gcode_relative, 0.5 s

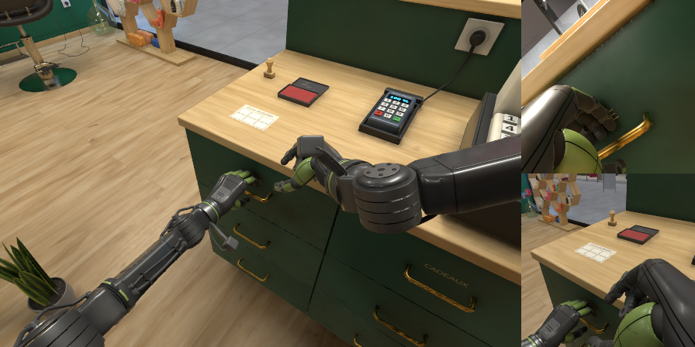R 458 -121 354, 40 53 -75, 89 -41 18, 26, tips 15 18 124, 15 76 125, 7 43 74, -10 40 66, -21 39 59. L 626 -80 122, 51 -52 -68, -48 48 -73, 33, tips 14 -23 124, 21 -72 125, 3 -69 125, -13 -67 122, -28 -70 109. Camera 103 -16 718, 70 -13 -71, -18 -98 0

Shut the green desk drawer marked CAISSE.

T1 G91 G1 X0.1 Y1.1 Z0.0
T2 G91 G1 X-54.6 Y54.5 Z21.3 A0.0 B0.0 C0.0 S28.4
T2 M100 (thumb) 0.2 -1.8 1.0
T2 M100 (index) 0.3 4.0 0.2
T2 M100 (middle) 0.0 3.3 -0.2
